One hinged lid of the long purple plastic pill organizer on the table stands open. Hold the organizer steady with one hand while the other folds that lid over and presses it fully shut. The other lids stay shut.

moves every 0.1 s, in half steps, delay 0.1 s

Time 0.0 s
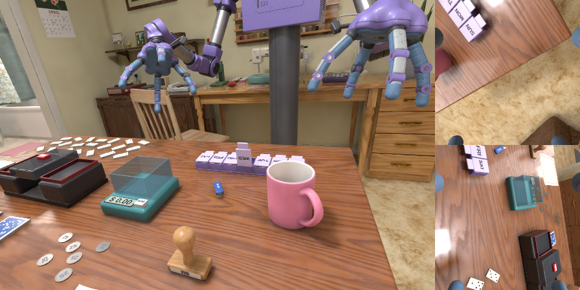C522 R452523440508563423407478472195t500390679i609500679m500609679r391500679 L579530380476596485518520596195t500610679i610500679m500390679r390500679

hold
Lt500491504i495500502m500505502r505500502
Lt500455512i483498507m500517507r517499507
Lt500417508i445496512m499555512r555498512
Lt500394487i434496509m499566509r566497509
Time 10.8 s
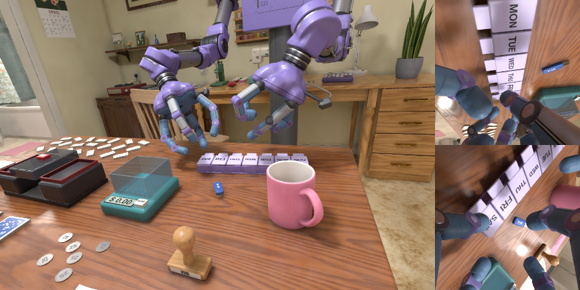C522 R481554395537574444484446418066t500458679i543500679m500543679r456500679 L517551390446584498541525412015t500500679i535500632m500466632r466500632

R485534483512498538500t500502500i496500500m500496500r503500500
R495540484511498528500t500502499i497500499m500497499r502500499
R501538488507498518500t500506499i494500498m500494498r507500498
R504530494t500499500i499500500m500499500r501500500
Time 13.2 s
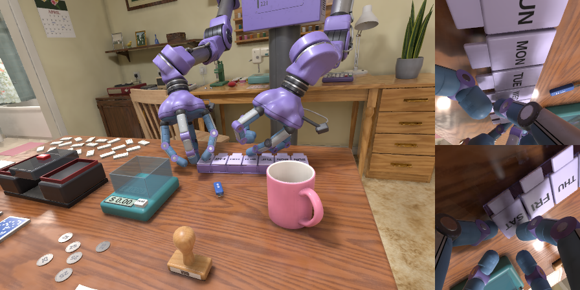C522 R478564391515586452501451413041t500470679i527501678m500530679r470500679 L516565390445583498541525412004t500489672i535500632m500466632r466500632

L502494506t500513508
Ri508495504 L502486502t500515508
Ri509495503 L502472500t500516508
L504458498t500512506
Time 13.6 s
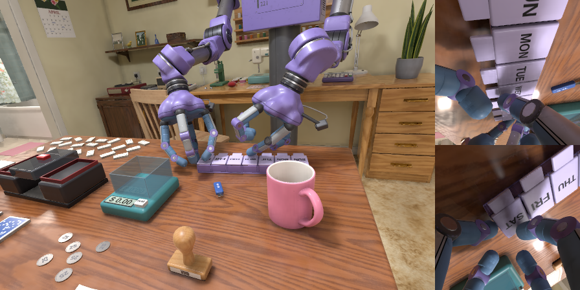C522 R478564391515586452501451413041t500470679i527501678m500530679r470500679 L516563391445584498541525412013t500499678i535500632m500466632r466500632

Ri510495504 L506450498t500500501
L510452498t500493497
R506510502i510495504 L510464498t500491496
L508478496t500495497
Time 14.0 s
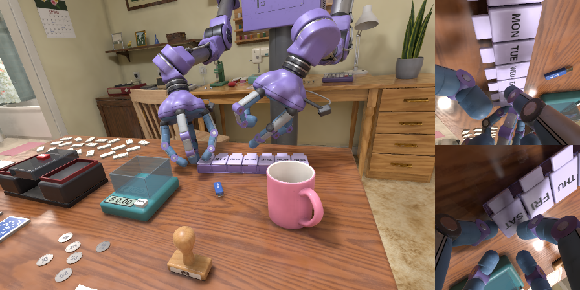C522 R478564390515586452501451413041t500470679i529500678m500530679r470500679 L518554390446584498542525412020t500505682i535500632m500466632r466500632

hold
hold
L500500500
Ri509494504
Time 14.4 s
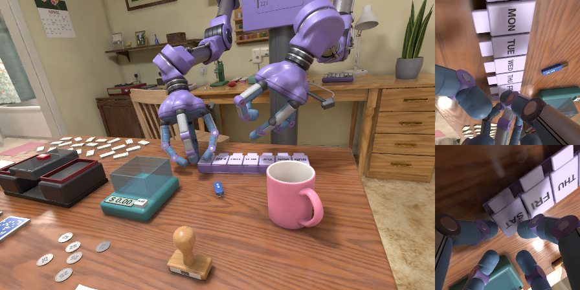C522 R478564390515586452501451413041t500470679i530500679m500530679r470500679 L519551390446584498541525412015t500500679i535500632m500466632r466500632

L500500500
hold
R504510502t500494500i515494503m500506500r494500500 L500500500
R502504502t500482500i530494501m500518500r482500500 L500494500
R498496504t500479500i537494500m500521500r478500500 L502488500
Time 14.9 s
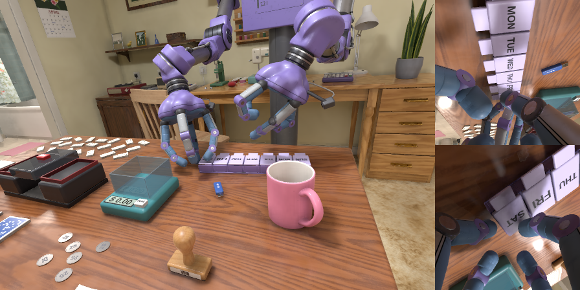C522 R478563390516586452501451413047t500466679i535500680m500533679r467500679 L519550390446584498541525412015t500500679i535500632m500466632r466500632

R496486504i532496498m500516500 L506478500
R494476504i510502498 L514468499
R488460509i491505499 L528462497
R483448517i486504500 L542464496
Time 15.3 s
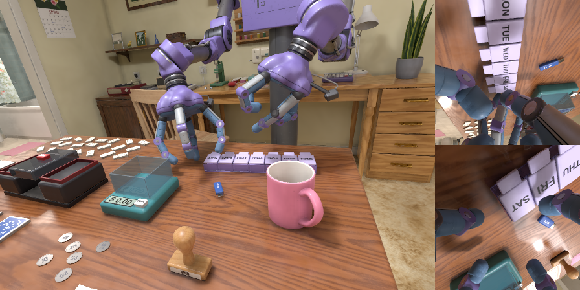C522 R477560391515587452501452412084t500448679i566496679m500552679r448500679 L521545390446584498542525412015t500500679i535500632m500466632r466500632

R475438525i489503500 L550470496
R469436531i494501500 L554478494
R468442536 L550486494
R470450535 L542492496
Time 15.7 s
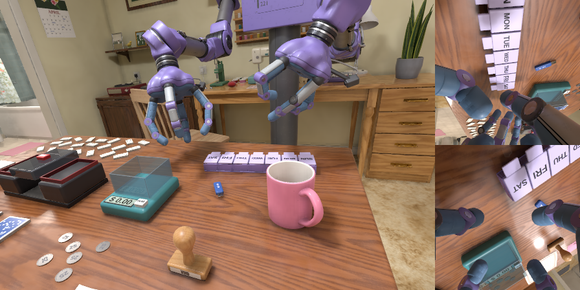C522 R472547397515587452501451413085t500447679i553500679m500552679r447500679 L532539389446584498542525412015t500500679i535500632m500466632r466500632

R477466527 L528494497
R485478517 L518496497
R492490508
hold
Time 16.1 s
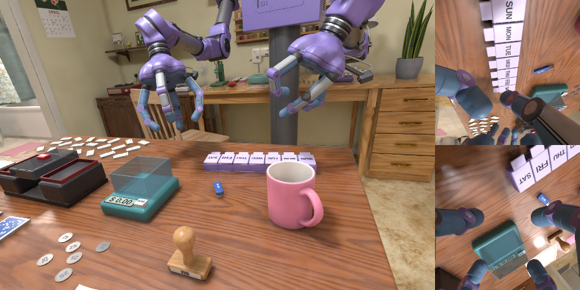C522 R467540402515587452501452412085t500447679i553500679m500552679r447500679 L537538388446584498541525412015t500500679i535500632m500466632r466500632

R500500500 L500502500
hold
hold
hold
